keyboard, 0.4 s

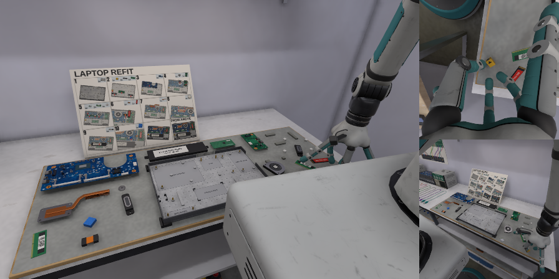R 429 433 593, -1 100 -1, 33 1 94, 30, tips 0 -23 147, 108 -35 133, 14 19 147, -13 19 147, -108 -35 133. Base. Camera 501, 3 52 85, 100 -5 0

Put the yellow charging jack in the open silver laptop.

> f5 x1
